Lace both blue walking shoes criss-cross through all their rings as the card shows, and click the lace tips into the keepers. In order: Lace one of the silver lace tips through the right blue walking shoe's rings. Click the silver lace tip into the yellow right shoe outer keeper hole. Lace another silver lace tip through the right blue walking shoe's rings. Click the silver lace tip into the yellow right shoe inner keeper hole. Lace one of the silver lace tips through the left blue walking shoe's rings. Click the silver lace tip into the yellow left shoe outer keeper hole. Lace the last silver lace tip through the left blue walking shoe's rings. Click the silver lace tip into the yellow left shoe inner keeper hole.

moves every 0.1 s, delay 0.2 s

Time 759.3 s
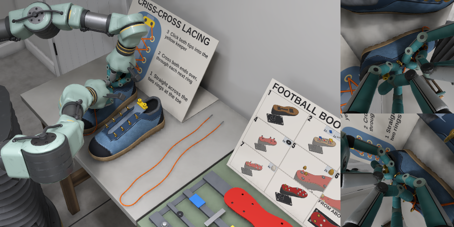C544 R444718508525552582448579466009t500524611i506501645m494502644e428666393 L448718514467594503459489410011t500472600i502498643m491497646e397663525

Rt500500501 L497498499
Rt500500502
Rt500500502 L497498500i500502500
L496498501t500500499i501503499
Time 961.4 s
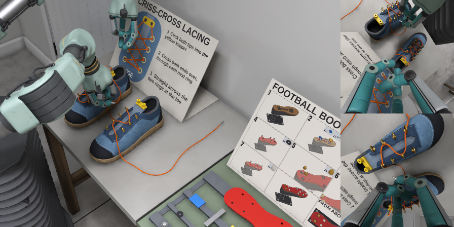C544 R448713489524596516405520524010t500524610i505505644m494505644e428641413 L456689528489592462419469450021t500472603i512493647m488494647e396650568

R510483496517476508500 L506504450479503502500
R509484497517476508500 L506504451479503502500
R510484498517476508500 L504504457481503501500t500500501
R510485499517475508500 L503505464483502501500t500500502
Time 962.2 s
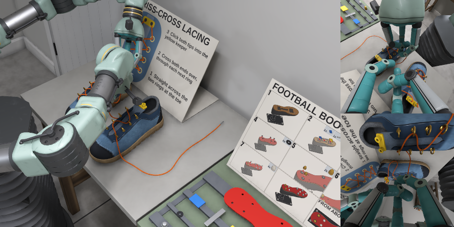C544 R454703489486583554404502472009t500524611i505505644m495504644e436659392 L459692502482569430418450471021t500472603i512493647m488494647e404665565

R510492500517476508500i495494497m505495497 Lt500501498
R509492501516478507500i492492496m507492496
R507494501512482506500i490490494m510491493
R504495501509487504500t500500501i488493493m513494492
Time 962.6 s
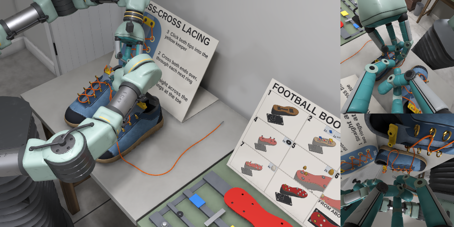C544 R458700489462570561415500447008t500524611i505502644m495502644e439668395 L460692499482567428418449473021t500472601i512493647m488494647e405668565

Rt500500502i486497492m515498491 L499499499t500499501
Ri484503491m518503490
Lt500499502
Lt500500501
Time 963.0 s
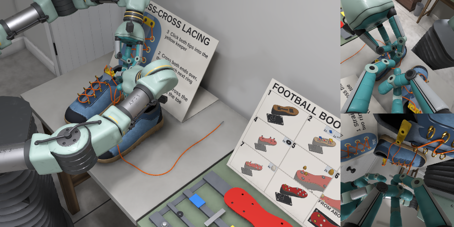C544 R459698490450561561423502436009t500524613i505496643m494496643e439671403 L460692499482567428418449473021t500472601i512493647m488494647e405668565

hold
R499499499 Lt500500498
Lt500500498
hold
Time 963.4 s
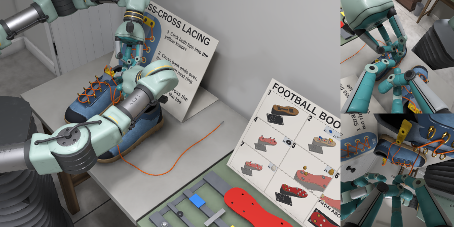C544 R459698490450561561424502436007t500524613i505500644m495500644e439672404 L460692499482567428418449473021t500472602i512493647m488494647e405668565

hold
Lt500500501
hold
L498499498499499500500t500500502
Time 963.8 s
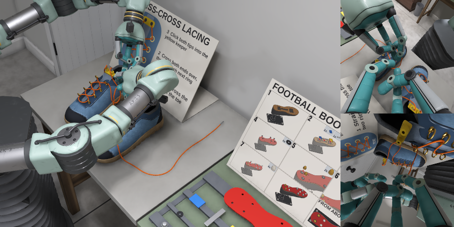C544 R459698490450561561423502436007t500524613i505500644m495500644e439671404 L460692499482567428418449473021t500472601i512493647m488494647e405668565

L497501498498497501500t500500501
L496503497496493503500
L495506497494490505500
L495508495493488506500t500500498
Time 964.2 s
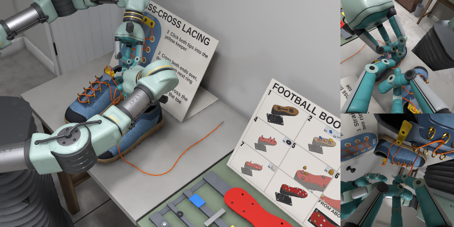C544 R459698490450561561423502436007t500524613i505500644m495500644e439671404 L460693499482566427419448473021t500472602i512493647m488494647e405668566

L496509495494489505500t500501498
L497507493496492504500
L499506493
L499505493
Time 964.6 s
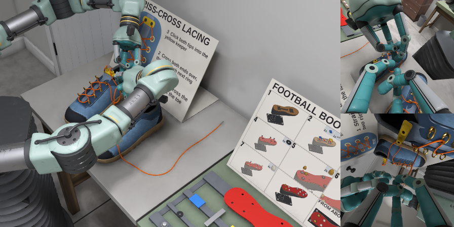C544 R459698490450561561423502436007t500524613i505500644m495500644e439671404 L459696498488559420426441467021t500472600i512493647m488494647e402674570

L499504494t500499501
L499502496t500499502
hold
hold
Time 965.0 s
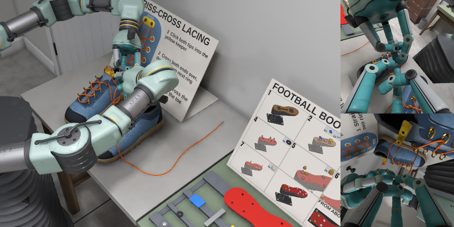C544 R459698490450561561423502436007t500524613i505500644m495500644e439671404 L459698496489558420428440466021t500472601i512493647m488494647e401676571

hold
Lt500500498
Lt500501498
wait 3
L499499498t500499501
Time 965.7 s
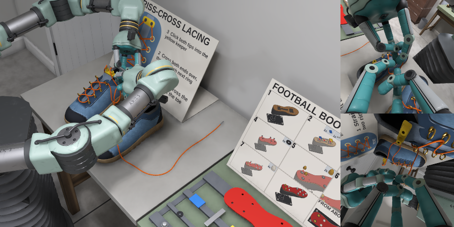C544 R459698490450561561423502436007t500524613i505500644m495500644e439671404 L459698496489558419428440466021t500472600i512493647m488494647e401677571

Lt500499502
hold
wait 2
Lt500500499
Lt500501498m502500500
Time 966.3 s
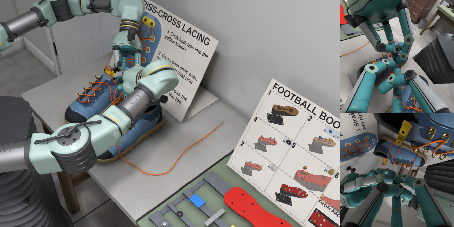C544 R459698490450561561423502436007t500524613i505500644m495500644e439671404 L459698496490558419428440466021t500472602i512493647m488494647e401677571

Li490506496m509505496
Lm509505496
hold
Lt500499501i490504495m509504495
Lt500499502i486505492m513505493
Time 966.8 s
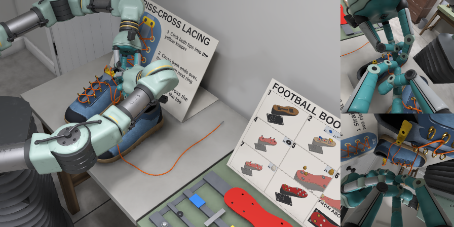C544 R459698490450561561424502436007t500524613i505501644m495501644e439671404 L459698496490558420428440466013t500472600i507497645m493497645e401677571

Ri497500498m504501498 Li484506490m515505492
Rt500500498i495501497m507501497 Li483505489m516504491
Rt500500497i493500495m509501494 Lm518503490
Ri490500494m512500493 Lt500501498i482502488m519501488
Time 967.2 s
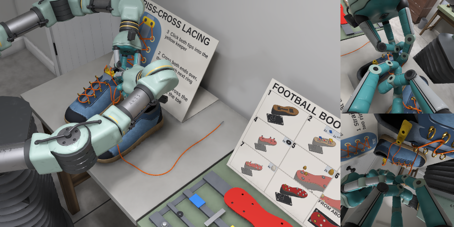C544 R459698490450561561424502436007t500524613i505502644m494501644e439671404 L459698496490558420428440465010t500472602i505499644m495499644e401677571

Ri488499492m514499491
Ri486498492m517498490 L499498499
hold
hold
hold
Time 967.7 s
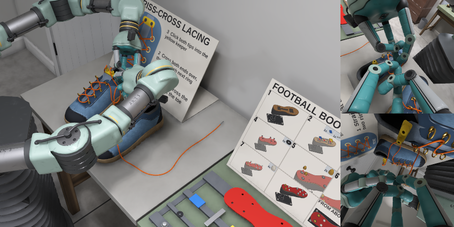C544 R459698490450561561423502436008t500524610i505502644m494502644e439671404 L459698496489558420428440466010t500472600i506499645m495499644e401677571

hold
Rt500500502i508505501m492505501
Rt500499500
Rt500500499i508504500m492505500
Rt500500499i506503501m491506501
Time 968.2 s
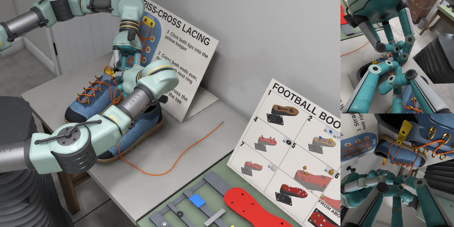C544 R459698490450561561423503436008t500524611i505502643m494502643e439671404 L459698496489558420428440466010t500472600i506499644m495499644e401677571

Ri501500501m495503501
Ri499500502m500500502
Rt500500501m504498502
Ri499500501
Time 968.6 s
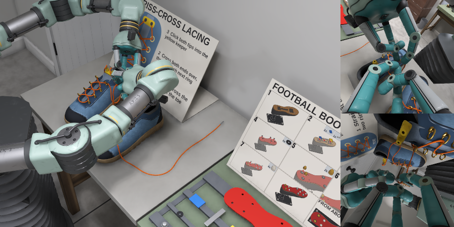C544 R459699490450561561423502436023t500524610i514507644m484508644e439671404 L459698496490558419428440466009t500472600i506499644m496499644e401677571

Rt500500502i499500501
Rt500500502
Rt500500503m502500500
hold
